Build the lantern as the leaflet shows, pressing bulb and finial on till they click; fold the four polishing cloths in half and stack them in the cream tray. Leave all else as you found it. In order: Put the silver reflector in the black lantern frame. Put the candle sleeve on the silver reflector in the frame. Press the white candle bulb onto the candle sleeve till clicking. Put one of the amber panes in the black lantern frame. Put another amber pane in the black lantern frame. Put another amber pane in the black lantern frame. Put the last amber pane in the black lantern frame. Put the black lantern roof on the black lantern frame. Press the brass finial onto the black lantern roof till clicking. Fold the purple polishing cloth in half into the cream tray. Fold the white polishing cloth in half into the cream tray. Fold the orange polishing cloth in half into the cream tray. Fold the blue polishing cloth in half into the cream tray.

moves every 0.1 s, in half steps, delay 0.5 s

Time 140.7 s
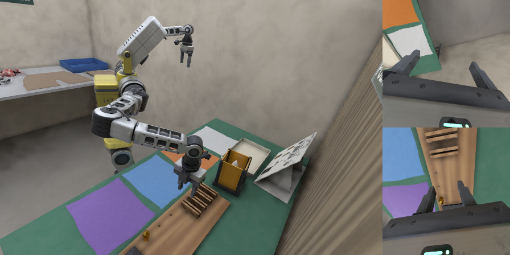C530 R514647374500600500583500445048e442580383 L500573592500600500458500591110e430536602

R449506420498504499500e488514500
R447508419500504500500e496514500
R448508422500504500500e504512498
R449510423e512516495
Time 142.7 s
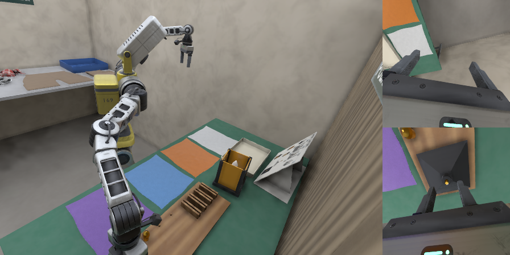C530 R477662320500600500579500438048e443593382 L500573592500600500459500591110e430536602

R500522500
R498510499
hold
hold
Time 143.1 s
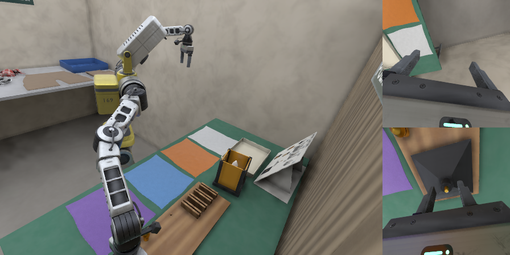C530 R477673320500600500579500438048e446598382 L500573592500600500459500591110e430536602

R500500500500500500460
R500500500500500500460
R500500500500500500460
hold
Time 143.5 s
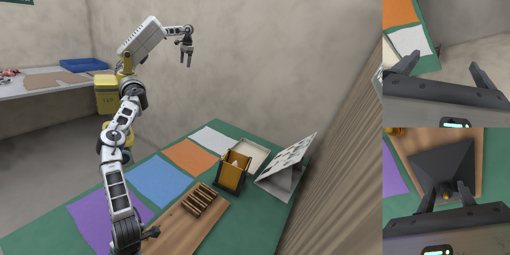C530 R477676320500600500579500438048e447600382 L500573592500600500459500591110e430536602

hold
R500500500500500500475
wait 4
R500492500
R500482500
R500468500
R499458502
R499454502
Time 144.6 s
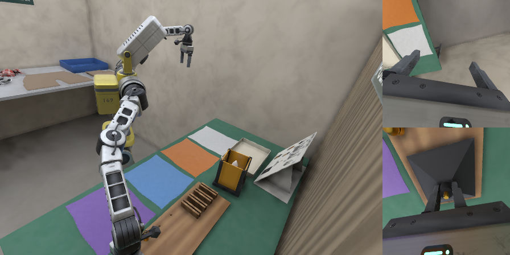C530 R477675320500600500579500438025e447600382 L500573592500600500459500591110e430536602

R502452501
R504442505
R507432511
R519436527e476468502
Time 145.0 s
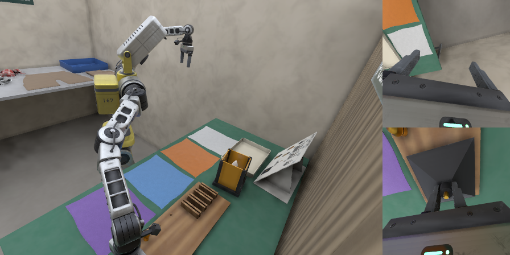C530 R477669320500600500579500438025e445596382 L500573592500600500459500591110e430536602

R532450541500498500500
R541462553
R546470561502498501500
R550472565503498499500
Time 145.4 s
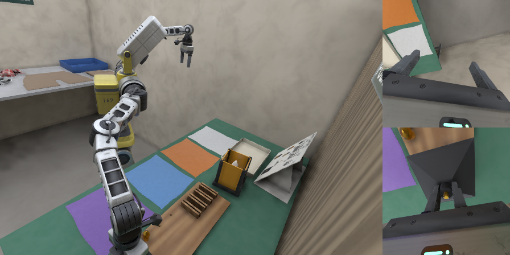C530 R478657321500600500579500438025e442589382 L500573592500600500459500591110e430536602

R550472565501498498500
R549470564500496500500
R549470564e503488502
R549472564501498498500
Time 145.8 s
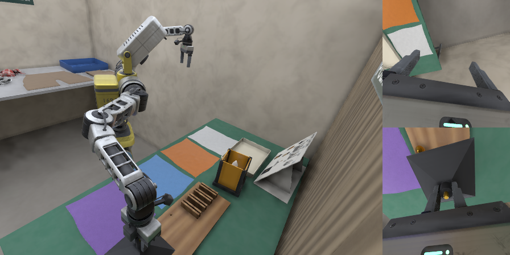C530 R487648332499600500579500439025e437582383 L500573592500600500459500591110e430536602

R549472564501498498500
R549470564500496500500
R550470565
R551470564e527498497
